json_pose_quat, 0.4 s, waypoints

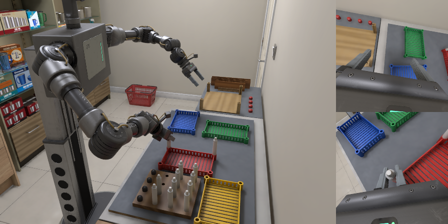R 489 -36 92, 43 56 -70, 79 -61 0, 18. L 612 400 244, 68 -18 -71, -26 -97 0, 110. Base. Camera 636 -1120 781, -13 89 -45, 99 14 -1
{"right": {"position": [0.489, -0.036, 0.092], "rotation": [0.170, -0.828, -0.408, -0.346], "gripper": 0.018}, "left": {"position": [0.612, 0.400, 0.244], "rotation": [0.049, 0.916, -0.119, 0.380], "gripper": 0.110}, "base": [0.000, 0.000, 0.000]}

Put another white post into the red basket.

{"right": {"position": [0.489, -0.037, 0.091], "rotation": [0.167, -0.827, -0.409, -0.348], "gripper": 0.038}, "left": {"position": [0.614, 0.400, 0.244], "rotation": [0.049, 0.916, -0.119, 0.379]}}
